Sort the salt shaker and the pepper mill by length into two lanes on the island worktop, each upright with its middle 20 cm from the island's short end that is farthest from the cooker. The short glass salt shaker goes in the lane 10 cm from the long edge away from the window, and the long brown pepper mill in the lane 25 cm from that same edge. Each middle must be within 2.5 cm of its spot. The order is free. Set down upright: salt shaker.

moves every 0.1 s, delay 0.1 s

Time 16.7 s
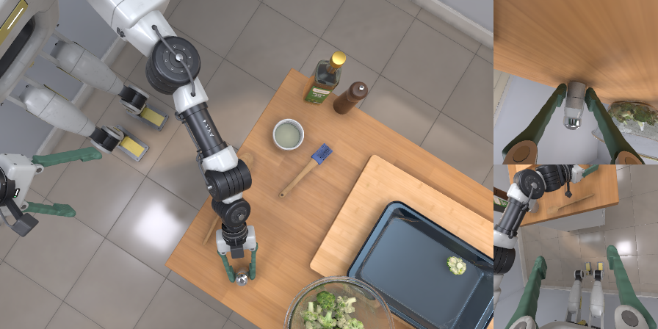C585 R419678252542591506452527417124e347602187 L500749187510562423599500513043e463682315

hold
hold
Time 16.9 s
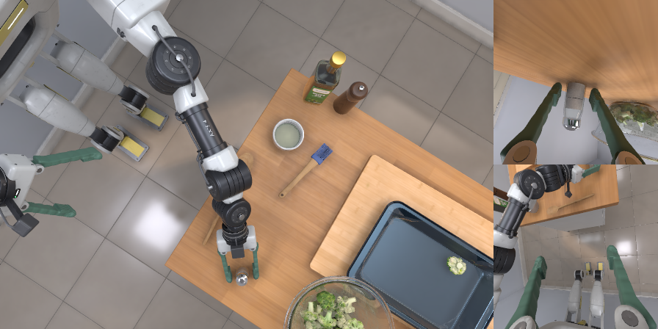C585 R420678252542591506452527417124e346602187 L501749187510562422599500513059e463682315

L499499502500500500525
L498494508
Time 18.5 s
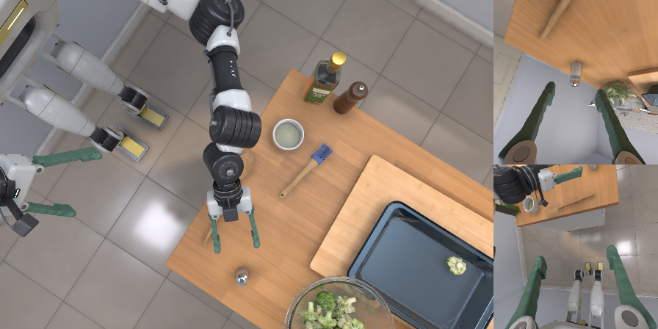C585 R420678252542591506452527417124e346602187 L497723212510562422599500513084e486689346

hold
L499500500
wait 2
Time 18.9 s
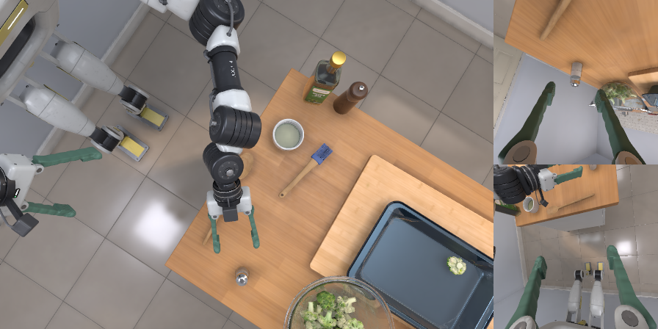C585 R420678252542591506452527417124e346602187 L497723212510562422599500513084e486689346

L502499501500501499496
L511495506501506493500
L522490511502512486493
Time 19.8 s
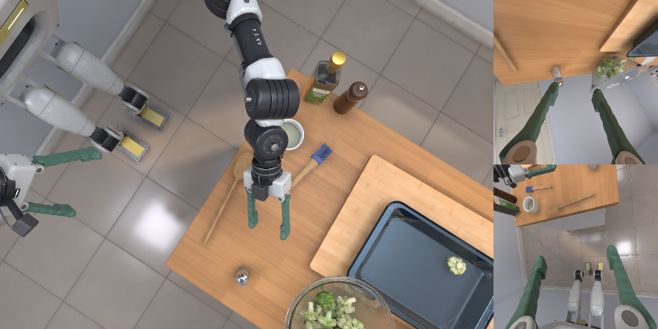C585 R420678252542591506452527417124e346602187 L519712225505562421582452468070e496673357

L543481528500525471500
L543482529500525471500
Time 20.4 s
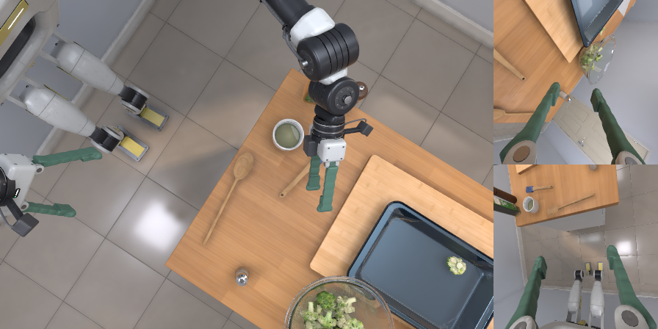C585 R420678252542591505452527417124e346602187 L548700244500560420508420440066e500654365

L539488537499524472500
L537488538498523472500
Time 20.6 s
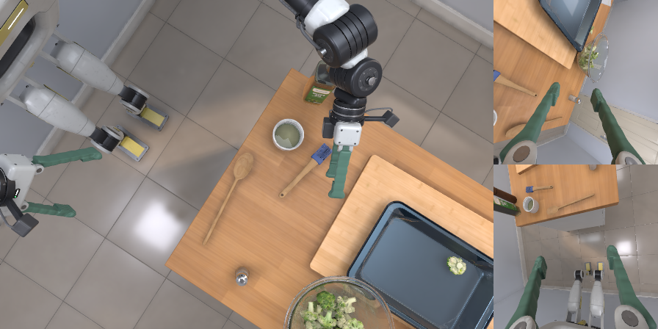C585 R420678252542591505452527417124e346602187 L556697252498560420480421442066e500649365

L534491541498522473500
L532493543498521474500
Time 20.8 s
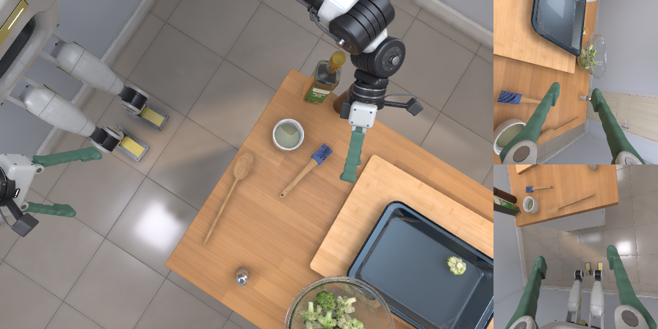C585 R420678252542591505452527417124e347602187 L565694261496559419454427449066e499645363

L527497546498520476500
L522501549498519478500
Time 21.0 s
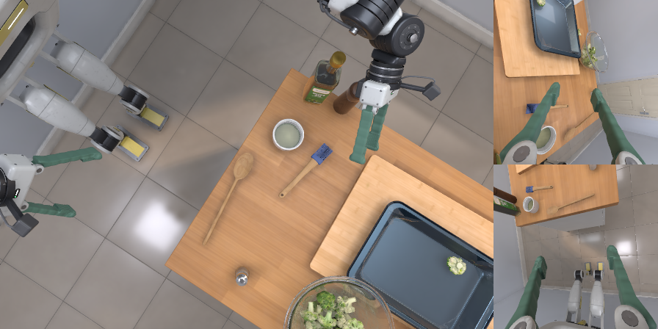C585 R420678252542591505452527417124e346602187 L572693270495559419433438459066e499645362

L516506551498516481500
L511511552498513484500
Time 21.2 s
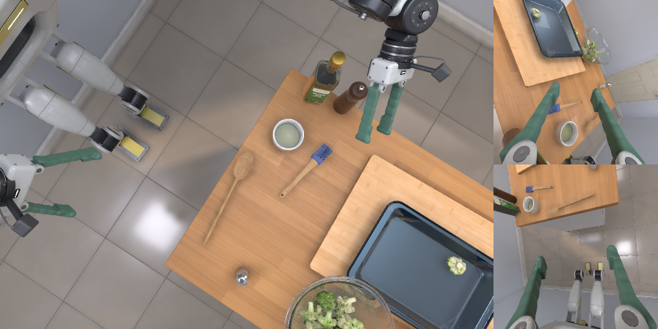C585 R420678252542591506452527417124e346602187 L576693281493559420418451471066e499647365

L505514553498510487500
L501516553498509489500
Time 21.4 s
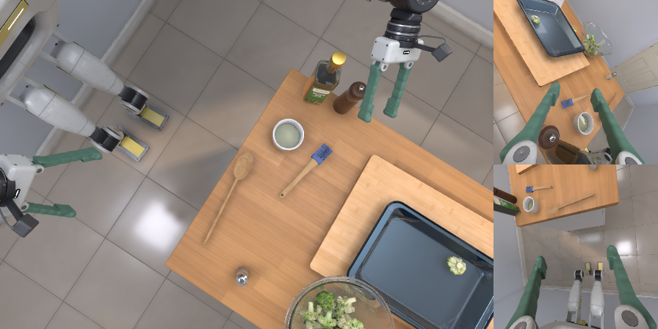C585 R420678252542591506452527417124e346603187 L579695292492559420410462480066e501647374

L498518552498509490500
L498521550498510489500
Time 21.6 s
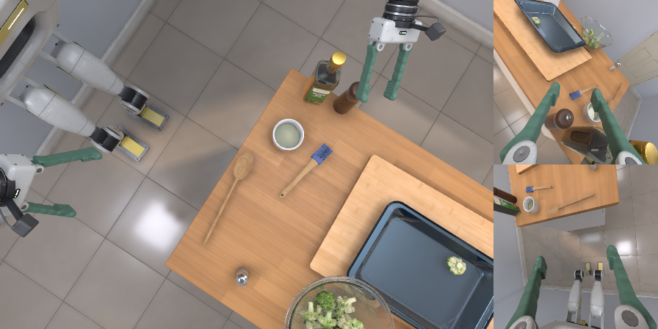C585 R420678252542591506452527417124e346603187 L579698304492558419406470487066e502646386

L498523546498511487500
L497525539498512486500
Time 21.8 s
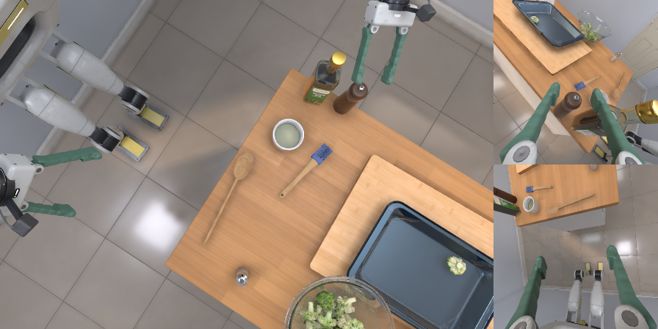C585 R419678252542591506452527417124e346603187 L579703315491558419403478495066e502647395

L496524522498512487500
L497521506498510488500
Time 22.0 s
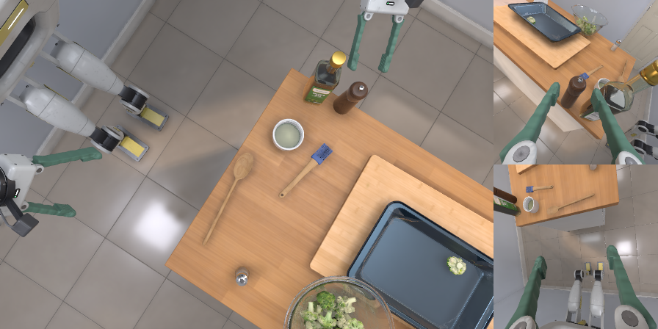C585 R420678252542591506452527417124e346603187 L578708324490558419401489504066e502649401

L498514498499506493500
hold
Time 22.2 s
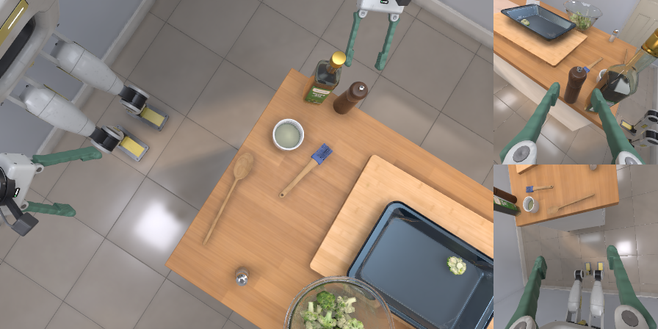C585 R420678252542591506452527417124e346602187 L577713326489557419401498512066e502652402

L500500500
hold
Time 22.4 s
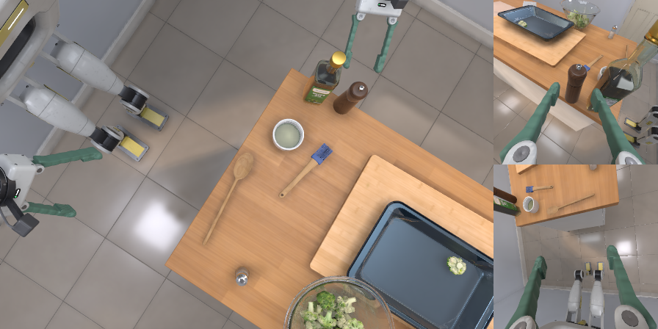C585 R420678252542591506452527417124e347602187 L577714326489557419401500514066e502653401

hold
hold
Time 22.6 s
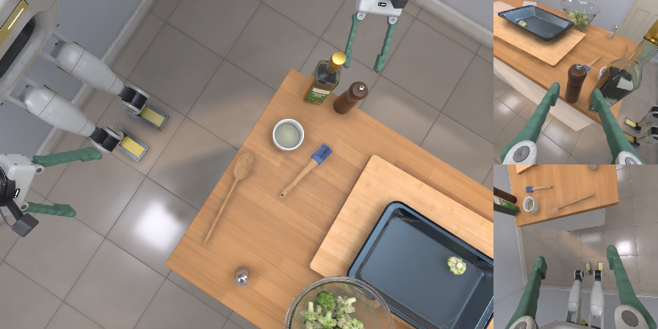C585 R420678252542591506452527417124e346602187 L577714326489557419401500514066e502653401

hold
L501500499
hold
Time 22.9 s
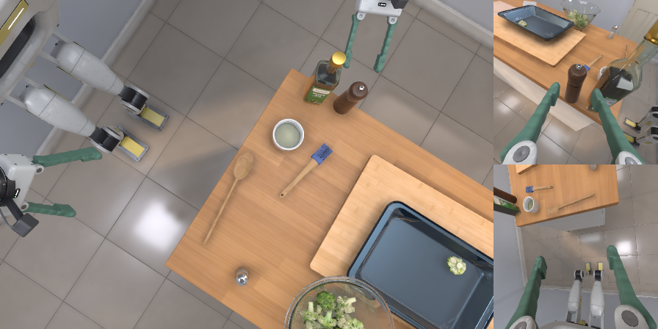C585 R420678252542591506452527417124e346602187 L577714326489557419401500513066e502653401

hold
hold
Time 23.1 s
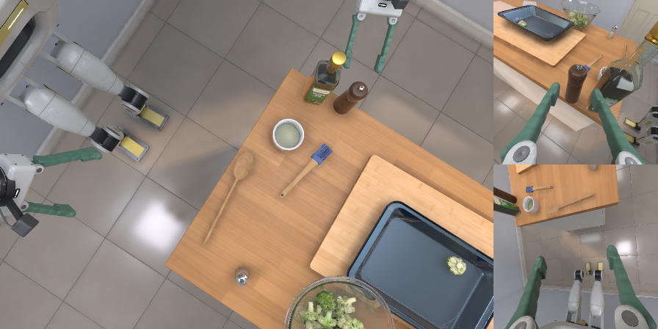C585 R420678252542591506452527417124e346602187 L577714326489557419401500514066e502654401

L499506493
L498513485
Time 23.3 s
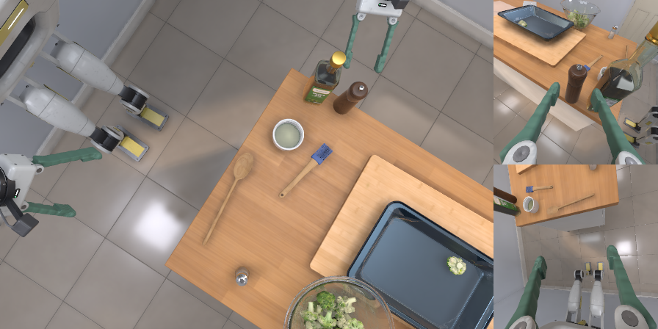C585 R420678252542591506452527417124e346602187 L578714325489557419401500513066e502654401

L497517479
L497517476500500499500
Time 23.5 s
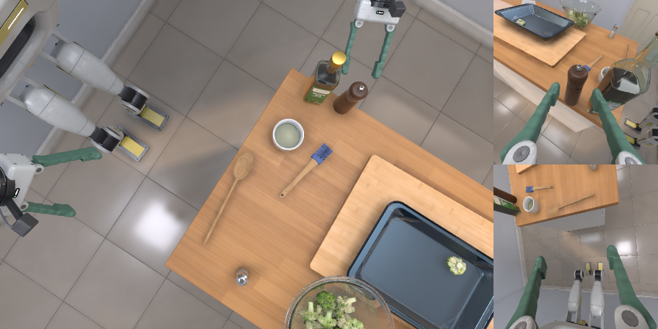C585 R419678252542591505452527417124e346602187 L577718321489557419401500514066e502655399

L497517476
L497516478
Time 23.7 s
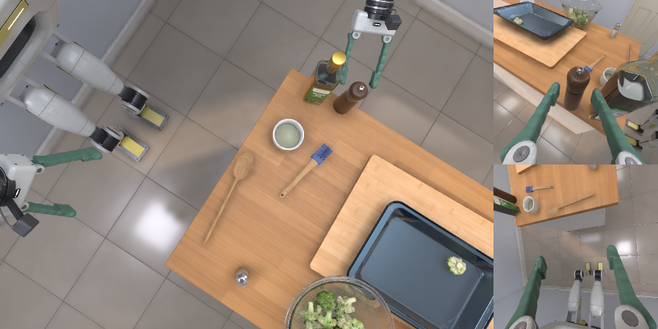C585 R420678252542591506452527417124e347602187 L576722316489558419401500514066e502657396

L497513482
L498510487
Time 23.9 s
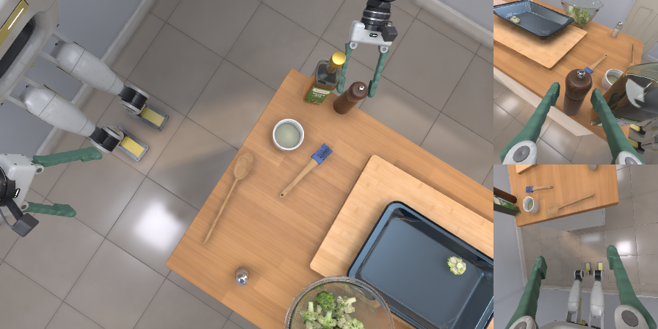C585 R420678252542591505452527417124e347602187 L575725311489558419401500514066e502660392

L500505493
hold
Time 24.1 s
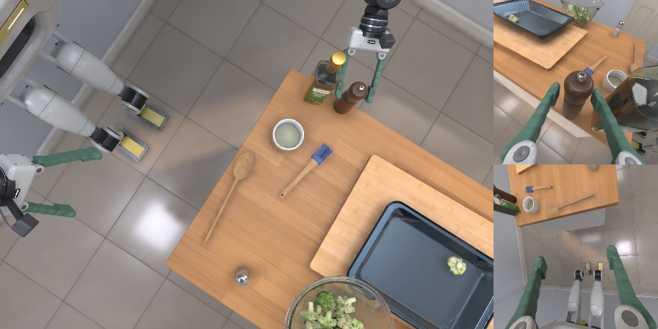C585 R420678252542591505452527417124e347602187 L575727309489558419401500514066e502662390

hold
L500500500500500500460
L500500500500500500460
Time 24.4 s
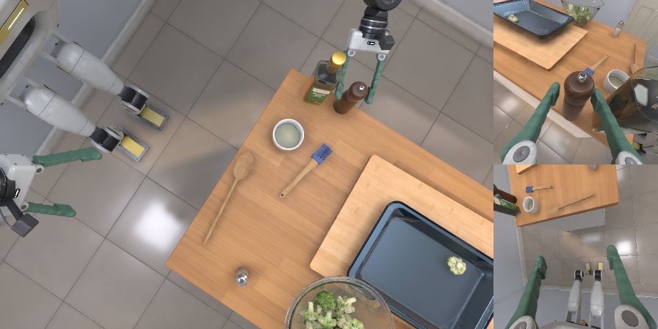C585 R420678252542591505452527417124e346602187 L575727309489558419401500514066e502662390

L500500500500500500460
L500500500500500500460
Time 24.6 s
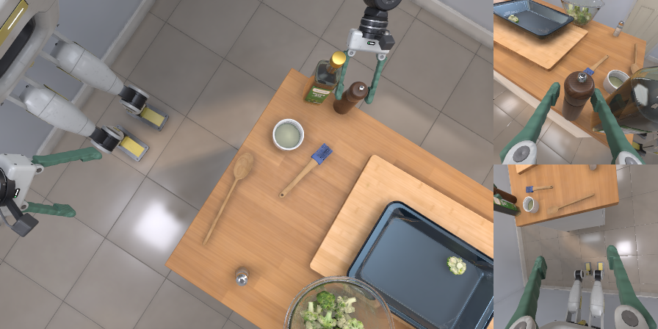C585 R420678252542591506452527417124e346602187 L575727309489558419401500514062e502662390

L500500500500500500460
L500500500500500500490
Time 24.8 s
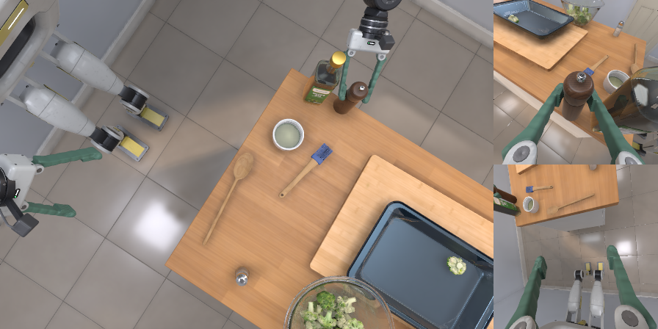C585 R420678252542591506452527417124e346602187 L575727309489558419401500514045e502662390

L500499500500500500490
L501493500500500500490
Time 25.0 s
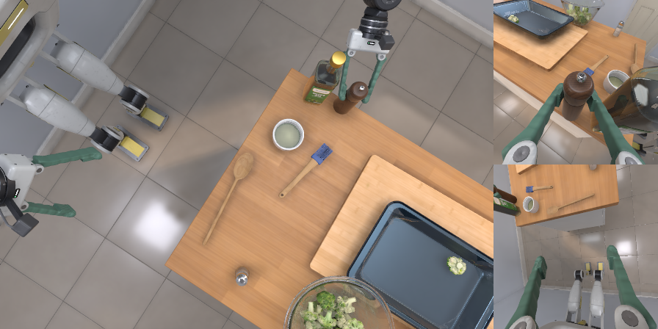C585 R420678252542591506452527417124e347602187 L575727309489558419401501514045e502662390

L503485500
L504477499
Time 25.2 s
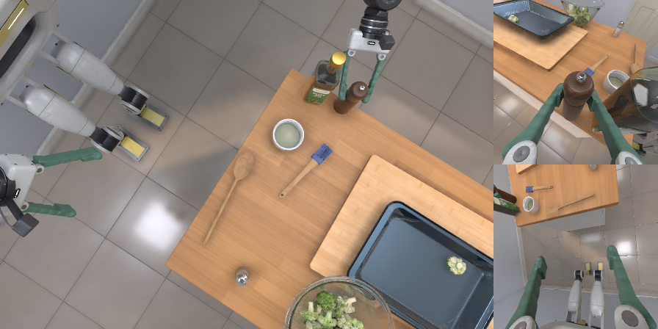C585 R420678252542591506452527417124e347603187 L575726309489558419401500513045e502661390

L504474499
L503482500
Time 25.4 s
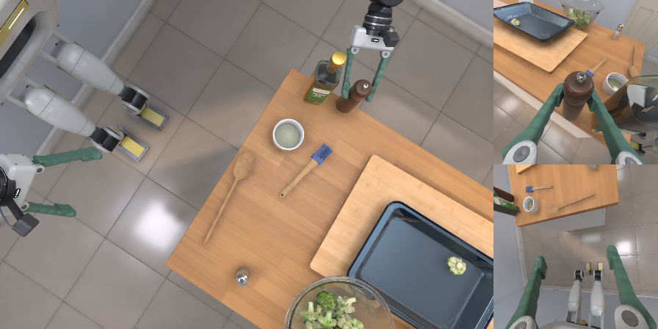C585 R420678252542591506452527417124e346602187 L576721308489557419401501514045e503659390

hold
hold
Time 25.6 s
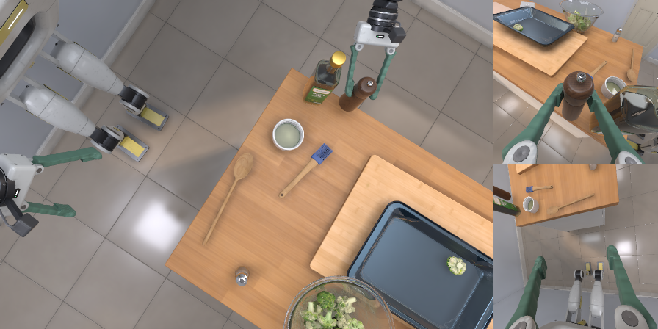C585 R419678252542591506452527417124e346602187 L577717308489558419401501514045e503657389

hold
hold
